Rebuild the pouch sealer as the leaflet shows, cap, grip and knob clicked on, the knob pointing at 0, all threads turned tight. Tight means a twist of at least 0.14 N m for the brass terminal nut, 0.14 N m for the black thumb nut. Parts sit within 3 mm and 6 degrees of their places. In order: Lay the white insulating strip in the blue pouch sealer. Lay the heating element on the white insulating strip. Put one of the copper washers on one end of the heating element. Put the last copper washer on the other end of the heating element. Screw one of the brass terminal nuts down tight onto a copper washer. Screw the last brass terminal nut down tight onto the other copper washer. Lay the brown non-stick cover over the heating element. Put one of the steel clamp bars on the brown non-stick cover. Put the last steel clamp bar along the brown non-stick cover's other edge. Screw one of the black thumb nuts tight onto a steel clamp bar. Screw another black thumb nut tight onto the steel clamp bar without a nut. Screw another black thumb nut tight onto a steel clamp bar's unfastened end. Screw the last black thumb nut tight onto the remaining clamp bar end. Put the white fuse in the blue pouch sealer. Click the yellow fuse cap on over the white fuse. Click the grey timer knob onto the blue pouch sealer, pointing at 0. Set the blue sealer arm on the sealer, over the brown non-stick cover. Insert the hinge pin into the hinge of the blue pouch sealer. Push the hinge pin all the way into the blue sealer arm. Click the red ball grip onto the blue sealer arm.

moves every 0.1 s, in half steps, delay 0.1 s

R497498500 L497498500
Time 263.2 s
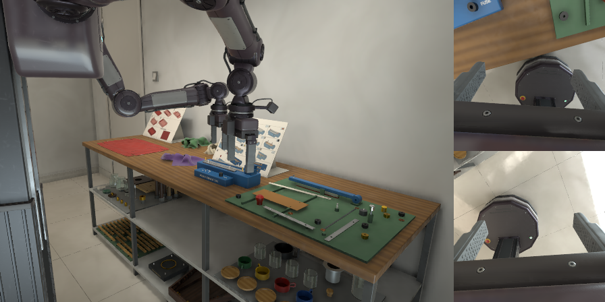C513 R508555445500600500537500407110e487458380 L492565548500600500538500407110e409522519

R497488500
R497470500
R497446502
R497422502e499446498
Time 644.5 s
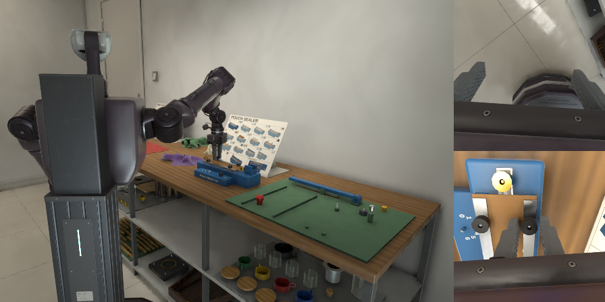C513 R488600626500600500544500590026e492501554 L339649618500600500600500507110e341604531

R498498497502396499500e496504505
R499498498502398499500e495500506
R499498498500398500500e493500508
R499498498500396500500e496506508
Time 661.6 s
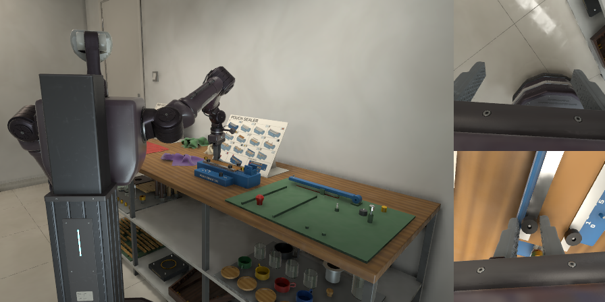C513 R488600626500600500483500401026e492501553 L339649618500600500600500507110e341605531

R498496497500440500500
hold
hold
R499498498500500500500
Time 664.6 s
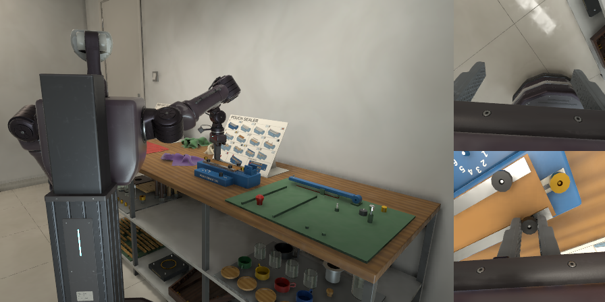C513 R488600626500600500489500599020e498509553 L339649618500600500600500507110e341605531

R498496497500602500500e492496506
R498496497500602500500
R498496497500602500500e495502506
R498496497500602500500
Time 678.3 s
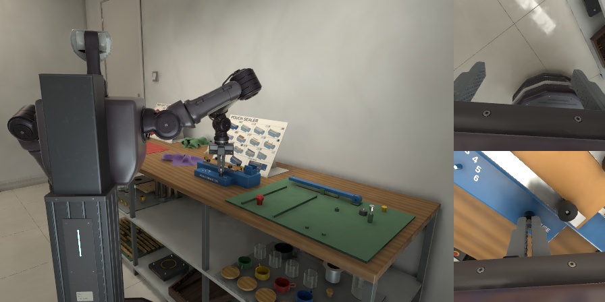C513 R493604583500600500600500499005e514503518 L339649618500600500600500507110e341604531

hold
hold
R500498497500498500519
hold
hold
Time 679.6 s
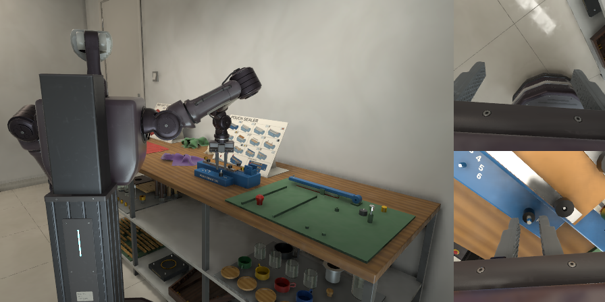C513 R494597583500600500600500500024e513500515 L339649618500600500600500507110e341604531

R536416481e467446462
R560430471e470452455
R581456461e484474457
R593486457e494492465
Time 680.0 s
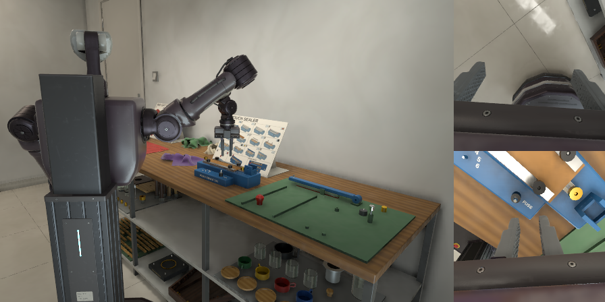C513 R504581579500600500600500500024e508491504 L339649618500600500600500507110e341604531

R597506457
R594516456
R594518456
R594520456
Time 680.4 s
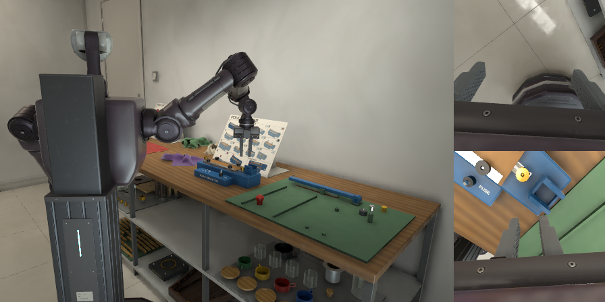C513 R525583570499600500600501500024e509492499 L339649618500600500600500507110e341604531

R594520456
R595520458
R594520456e506506515
R594520456
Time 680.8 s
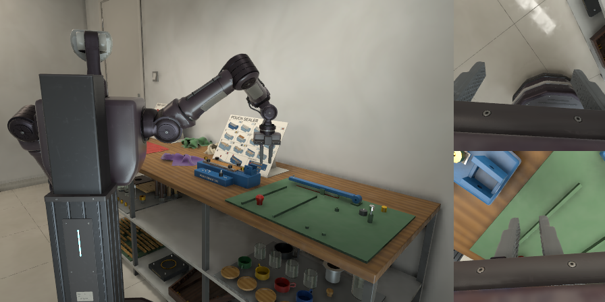C513 R547588561499600500600501500024e510494500 L339649618500600500600500507110e341604531

R594518456
R594518456
R594520456
R595520458
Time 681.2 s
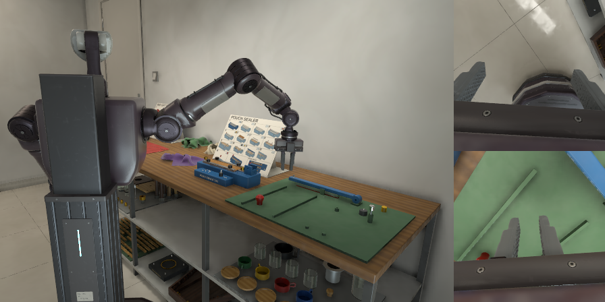C513 R569592552499600500600501500024e513499505 L339649618500600500600500507110e341604531

R595518458
R588518461
R577516463
R562512470
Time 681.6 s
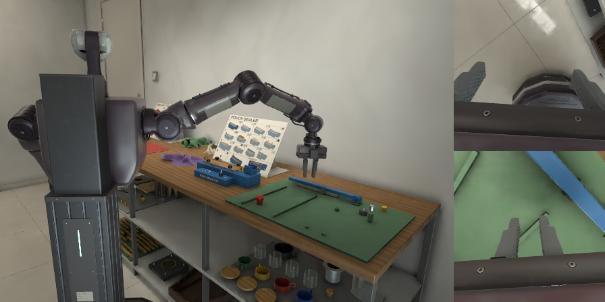C513 R589597544499600500600501500024e518510515 L339649618500600500600500507110e341604531

R544506478
R522502486
R507500492
hold
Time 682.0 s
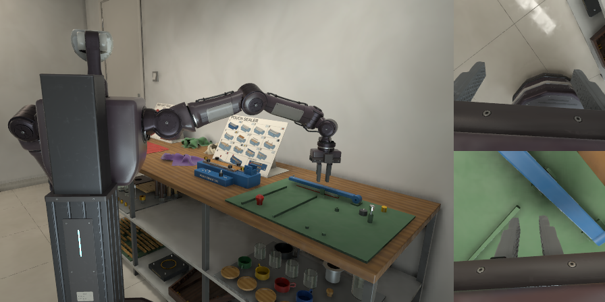C513 R598599540499600500600501500024e520516519 L339649618500600500600500507110e341604531

hold
hold
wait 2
R494498499
hold
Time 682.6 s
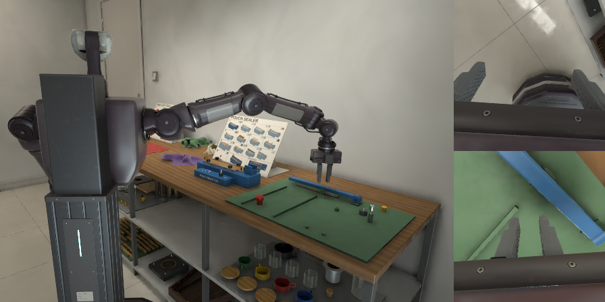C513 R598599540500600500600500500024e519516519 L339649618500600500600500507110e341604531

hold
hold
B498497500
B492490500
B485479500
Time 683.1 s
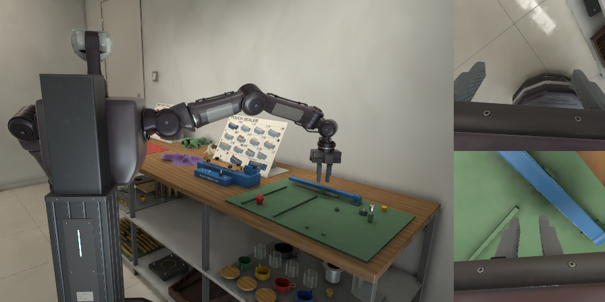C513 R598599540500600500600500500024e521516517 L339649618500600500600500507110e342604530

B477468499
B471460499
B466454499
B464451499
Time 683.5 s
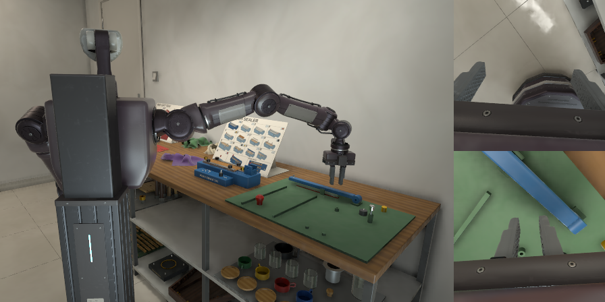C513 R614599530500600500600500500024e539516506 L355648608500600500600500507110e360604519

B464451499
B466454499
B470459499
B475466499
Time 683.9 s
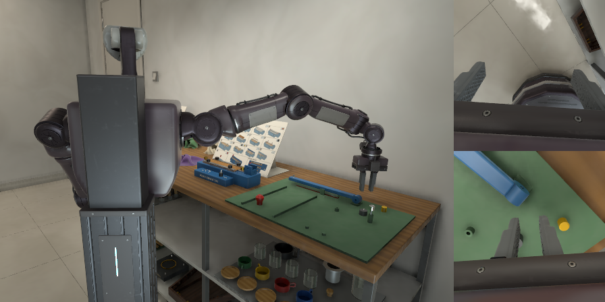C513 R639599513500600500600500500024e560516492 L380648592500600500600500506110e381604506

B481475499
B489485500
hold
hold
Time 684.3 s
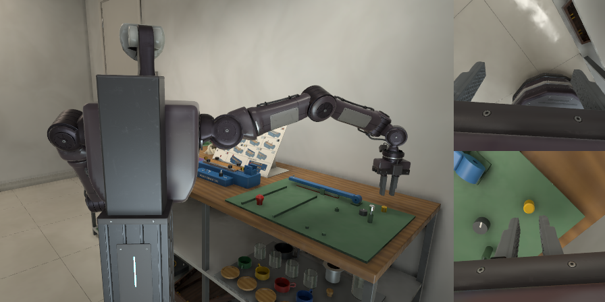C513 R647599508499600500600501499024e568515487 L388648587500600500600500506110e389604501

hold
hold
hold
hold
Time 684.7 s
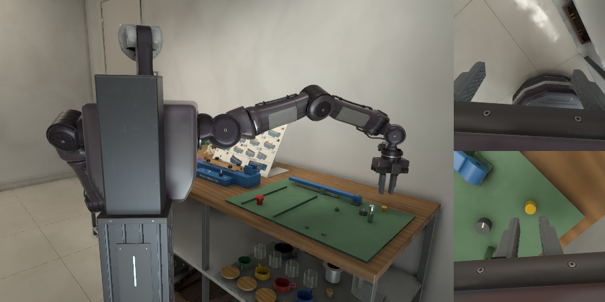C513 R646599509500600500600500500024e568516487 L387649588500600500600500506110e389604501

hold
hold
hold
hold
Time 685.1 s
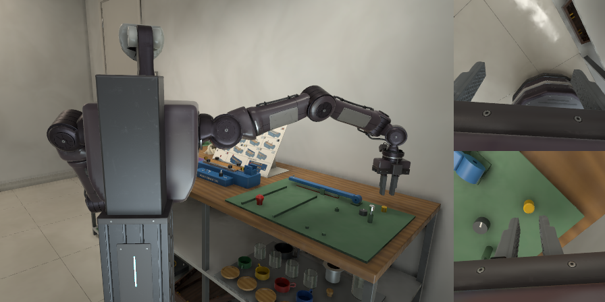C513 R646599509500600500600500499024e568516487 L388649588500600500600500506110e389604501

R496510498500500500508
R496520498
R496526498
R497524500502500499500
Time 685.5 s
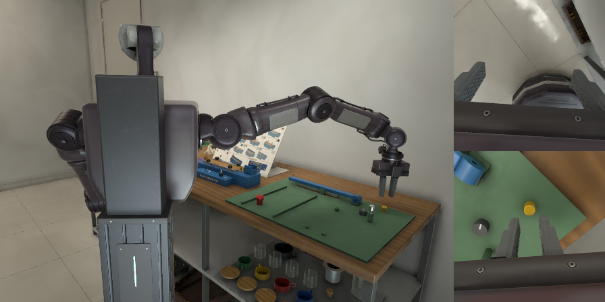C513 R646602509500600500600500500028e568518487 L388649588500600500600500506110e389604501

R496526498
R496526498
R496526498
R496526498
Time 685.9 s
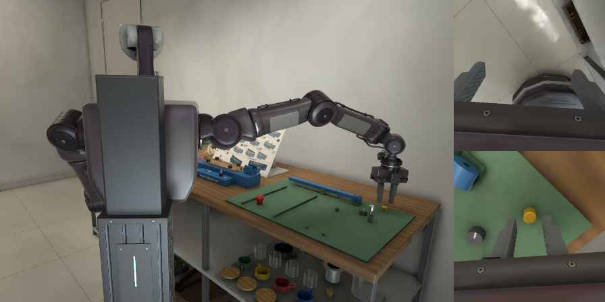C513 R646609509500600500600500500032e569521487 L388649588500600500600500506110e389604501

R498524497
R498520497
R496512495
hold
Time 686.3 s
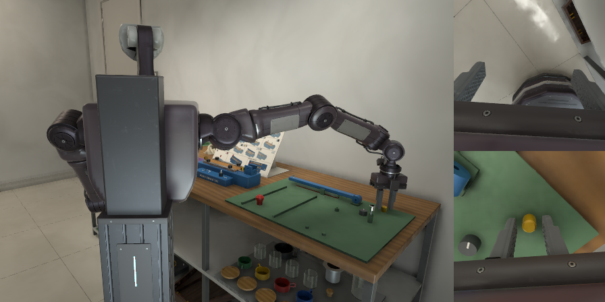C513 R646614509500600500600500500032e570524487 L388649588500600500600500506110e389604501

R496496498
hold
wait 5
R496496498500500500468
hold
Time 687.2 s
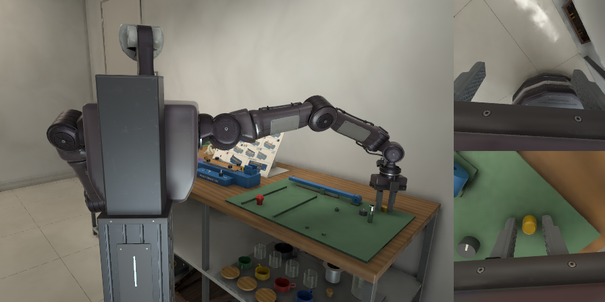C513 R646614509500600500600500500032e570523487 L388649588500600500600500506110e389604501

hold
hold
hold
hold
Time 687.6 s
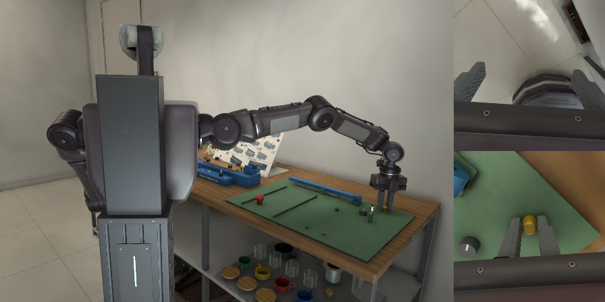C513 R646614509500600500600500500017e570523487 L388649588500600500600500506110e389604501

hold
hold
R496478495
R493460498
R480452503
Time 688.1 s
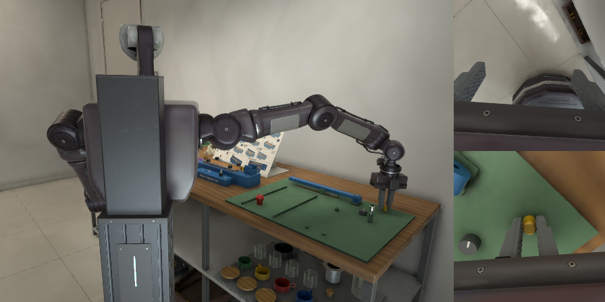C513 R646610509500600500600500500017e569521486 L388649588500600500600500506110e389604501

R461454504
R437468509e487442458
R418484510e483442446
R408492513e482452444
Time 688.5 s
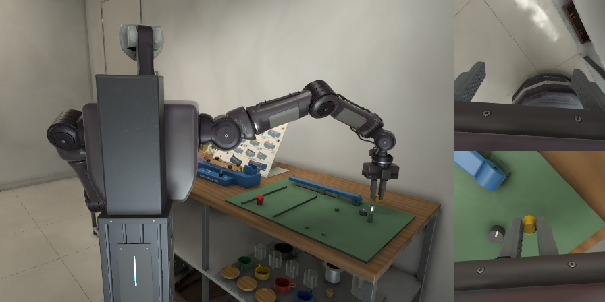C513 R634604511500600500600500500017e567509477 L387649588500600500600500506110e389604501

R403494516e481460450
R401496517
R401494517
R403494519
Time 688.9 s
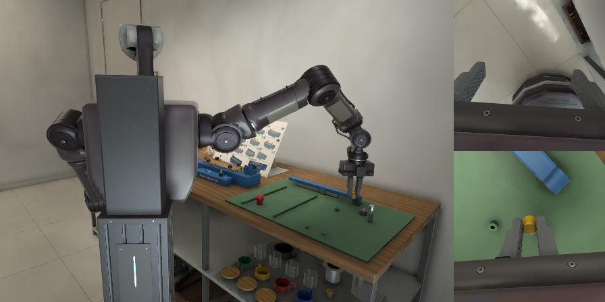C513 R612603515501600500600499500017e562501465 L388649588500600500600500506110e389604501

R403494519
R403494519
R404494518500500500500
R403494516
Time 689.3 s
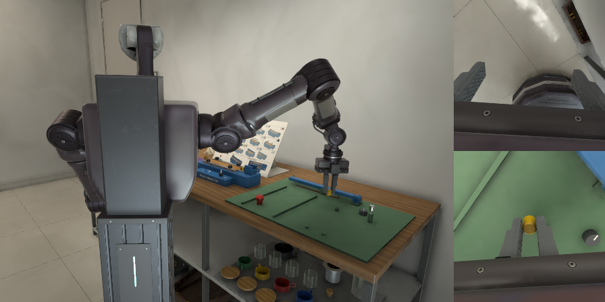C513 R591602519501600500600499499017e559498459 L388649588500600500600500506110e389604501

R406494517
R415496515
R426496514
R444496508
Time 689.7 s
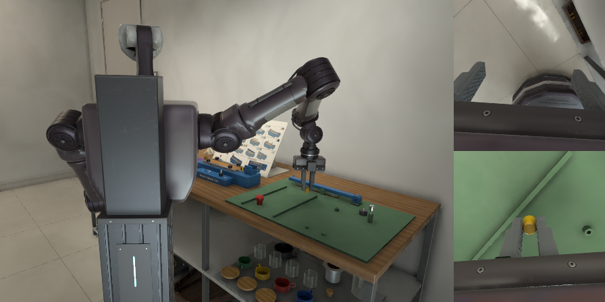C513 R573601522501600500600499499017e559498456 L388649588500600500600500506110e389604501

R462496505
R480498503
hold
R499498498
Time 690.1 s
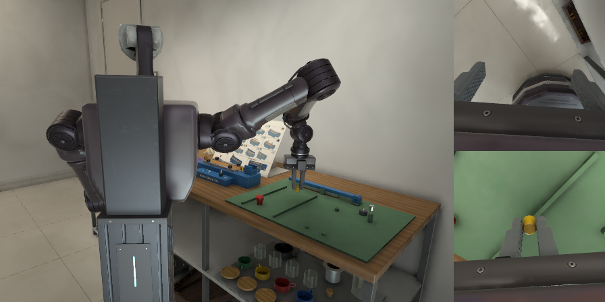C513 R568601523500600500600500500017e559498456 L388649588500600500600500506110e389604501

hold
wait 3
R500498500
hold
hold
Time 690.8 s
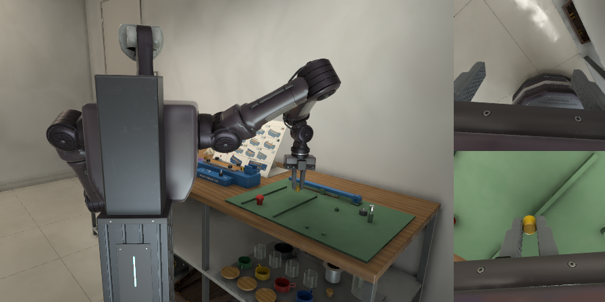C513 R568601524500600500600500500017e559498456 L388649588500600500600500506110e389604501

hold
B502502500
B508510500
B517523500
B526534500
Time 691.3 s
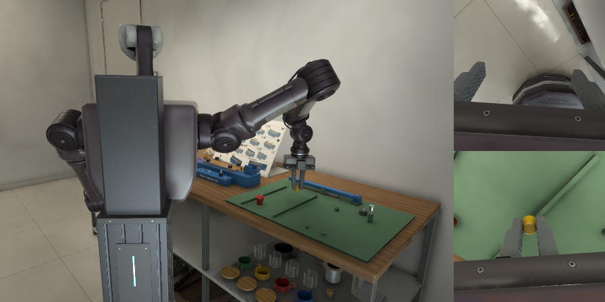C513 R564601526500600500600500499017e554498459 L384648590499600500600501506110e384604504

B531540500
B532541499
B528535499
B519525500
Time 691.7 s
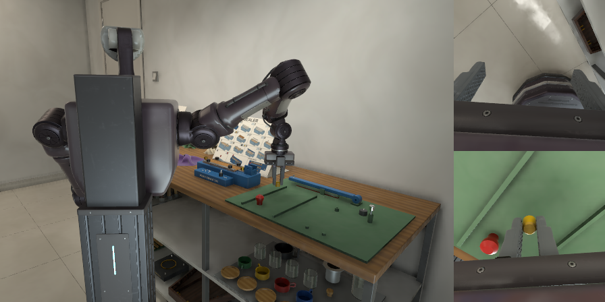C513 R546601538501600500600499500017e536498472 L366649602500600500600500506110e366604517

B508511500
hold
R505502494
hold
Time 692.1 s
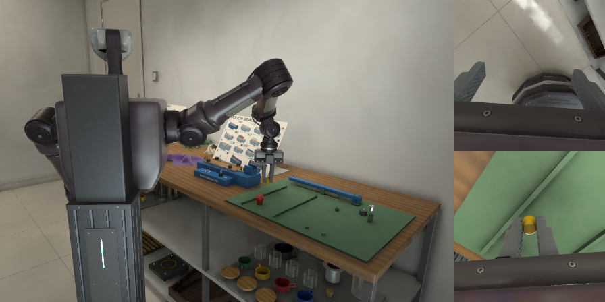C513 R543601540500600500600500499017e533498473 L362648605500600500600500506110e364604518

hold
hold
hold
hold
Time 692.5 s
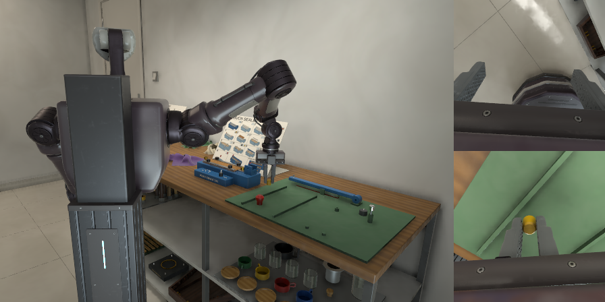C513 R542601541500600500600500499017e534498473 L362649605500600500600500506110e364604518

hold
hold
R487496509
R473496520
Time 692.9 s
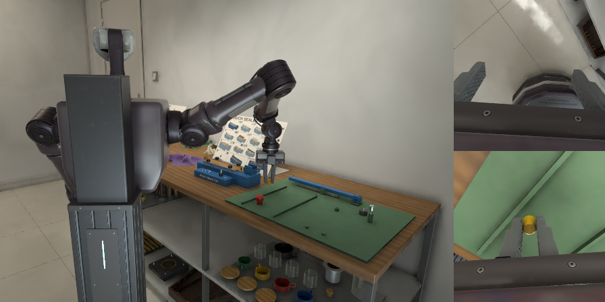C513 R543601541500600500600500499017e534499474 L362649605500600500600500506110e364604518

R458496533
R447494546
R437494553
R429494559e523528565
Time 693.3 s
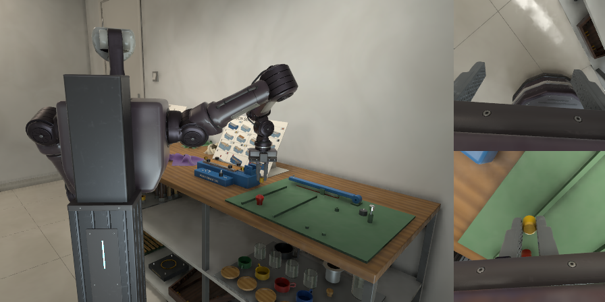C513 R533600549500600500600500499017e538504482 L362649605500600500600500506110e363604518

R426492561e508504579
R426492561e497492584
R426492564e494496586
R428492565e484490586
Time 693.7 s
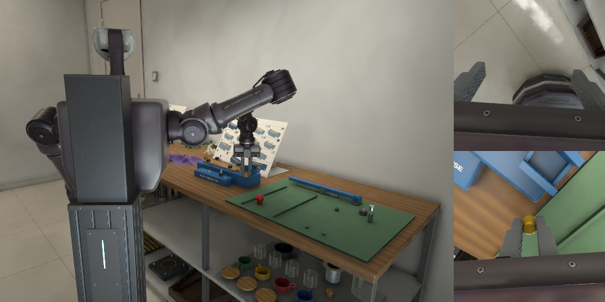C513 R517599563501600499600499499017e538504499 L362649605500600500600500506110e364604518

R427492563
R428492560
R434492556e463480571
R444494546e468488558
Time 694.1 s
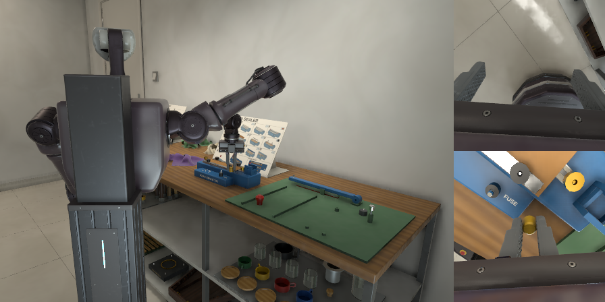C513 R501598577501600499600499499017e531499516 L362649605500600500600500506110e364604518

R459494532
R475494520
R487496509
hold
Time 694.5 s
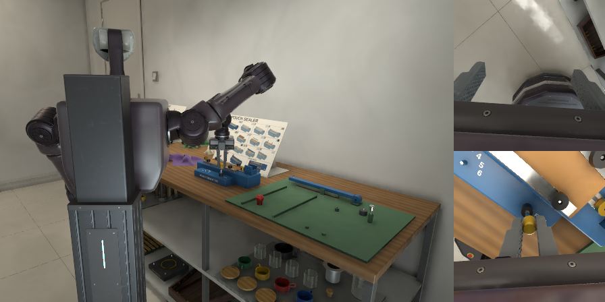C513 R494597583500600500600500499017e526497522 L362649605500600500600500506110e364605518

hold
hold
R499504498
R499512498
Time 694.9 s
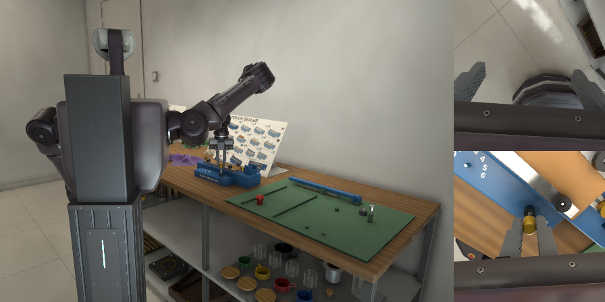C513 R493597583500600500600500499017e526497523 L362649605500600500600500506110e364604518

R500514497
R500514497
R499518498
R498522497
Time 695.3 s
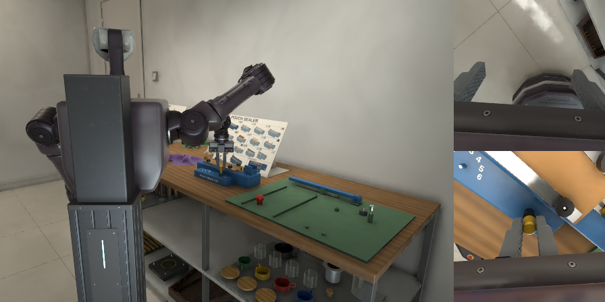C513 R494601583500600500600500499017e526499524 L362649605500600500600500506110e364604518

R498524497
R499522498
R499522498
hold
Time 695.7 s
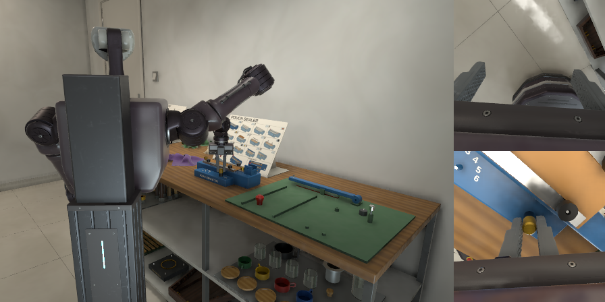C513 R494603584501600501600499499018e526499525 L362649605500600500600500506110e364604518

hold
hold
R499510496
R499504496
R498498497
